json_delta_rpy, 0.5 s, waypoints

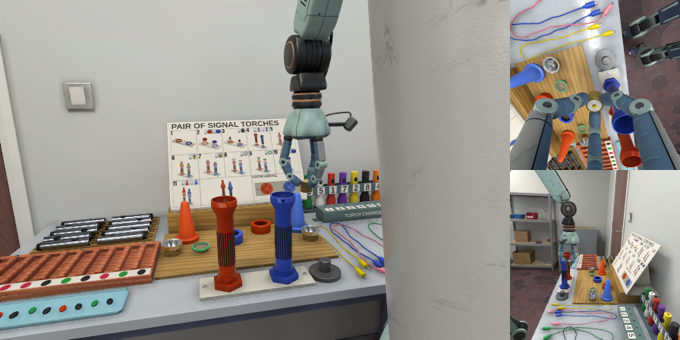R 386 -74 203, 1 -1 -100, -50 87 -1, 20, tips 0 -19 146, 15 9 146, -16 9 146. Base. Camera -134 303 351, 88 -43 -19, -45 -89 -3

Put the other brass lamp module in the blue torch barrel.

{"arm": {"position": {"x": -21.2, "y": 70.1, "z": 23.0}, "rotation": {"roll": 0.3, "pitch": 0.3, "yaw": 0.0}, "grip": 0.04, "thumb": {"thumb_x": 0.0, "thumb_y": 8.3, "thumb_z": -3.3}, "index": {"index_x": -10.0, "index_y": -6.0, "index_z": -4.9}, "middle": {"middle_x": 11.3, "middle_y": -6.4, "middle_z": -5.4}}, "base": {"forward": 0.1, "left": 0.0, "turn_left": 0.0}}
